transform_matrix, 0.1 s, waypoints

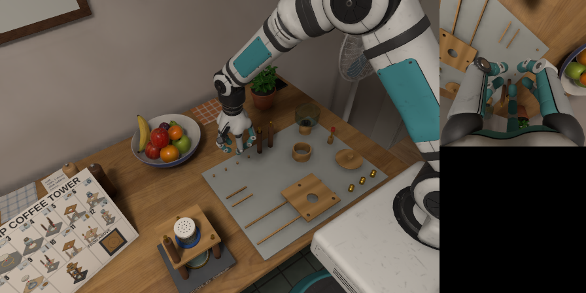R 572 139 237, 0 0 -100, 95 -31 0, 38, tips 0 -27 146, 25 -8 147, 16 22 146, -16 21 147, -25 -8 147. Base. Camera -6 464 949, 62 -29 -73, -51 -85 -10
matrix: 0.307 0.952 -0.001 0.572 0.952 -0.307 0.004 0.139 0.004 -0.002 -1.000 0.237; gripper: 0.038; thumb: 0.000 -0.027 0.146; index: 0.025 -0.008 0.147; middle: 0.016 0.022 0.146; ring: -0.016 0.021 0.147; little: -0.025 -0.008 0.147
base: 0.000 0.000 0.000

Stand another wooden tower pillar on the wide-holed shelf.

matrix: 0.308 0.951 0.003 0.622 0.951 -0.308 0.000 0.054 0.000 0.003 -1.000 0.214; thumb: 0.000 -0.026 0.147; middle: 0.015 0.021 0.147; ring: -0.015 0.022 0.147
base: 0.000 0.000 0.001
